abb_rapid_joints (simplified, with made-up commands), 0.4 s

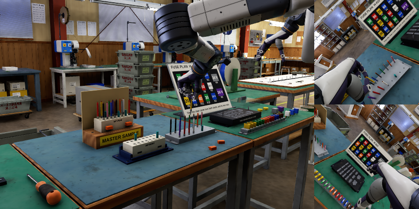R joints 10 138 -50 130 -35 3 154, 356 -472 321, 0 0 -100, 100 0 0, 96, tips 15 -12 123, 21 106 124, 4 106 125, -13 107 122, -28 104 102. L joints 72 27 -99 106 -151 60 -108, 528 -14 162, 8 -4 -100, -90 43 -9, 0, tips 18 -37 106, 19 -53 108, 7 -44 64, -10 -42 57, -22 -41 52. Torso joints 814. Base. Camera -24 963 372, 58 -79 -20, -80 -59 2
T_ROB_R: MoveAbsJ [9.7,138.5,-50.1,129.5,-34.8,2.7,153.6], v10, fine, tool0;
T_ROB_R: g_MoveTo 96.0;
T_ROB_R: Set_thumb [14.9,-12.0,123.1];
T_ROB_R: Set_index [21.1,105.6,124.2];
T_ROB_R: Set_middle [3.9,106.3,125.3];
T_ROB_R: Set_ring [-12.6,106.7,121.6];
T_ROB_R: Set_little [-28.1,104.4,102.2];
T_ROB_L: MoveAbsJ [72.3,26.6,-98.8,106.1,-150.7,60.0,-107.7], v10, fine, tool0;
T_ROB_L: g_MoveTo 0.0;
T_ROB_L: Set_thumb [17.5,-37.4,105.8];
T_ROB_L: Set_index [19.0,-53.1,107.6];
T_ROB_L: Set_middle [6.8,-44.2,63.7];
T_ROB_L: Set_ring [-9.5,-41.5,57.1];
T_ROB_L: Set_little [-21.8,-40.6,52.0];
Set_torso [813.9];
Set_base [0.0,0.0,0.0];

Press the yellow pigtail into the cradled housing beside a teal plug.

T_ROB_L: MoveAbsJ [75.2,42.3,-100.1,108.7,-145.3,48.9,-116.8], v300, fine, tool0;
T_ROB_L: Set_thumb [20.2,-51.4,97.6];
T_ROB_L: Set_index [22.2,-40.2,99.0];
T_ROB_L: Set_middle [6.8,-44.6,63.1];
T_ROB_L: Set_ring [-10.0,-41.9,56.3];
T_ROB_L: Set_little [-21.5,-41.6,51.3];
Set_base [0.0,-0.1,0.0];
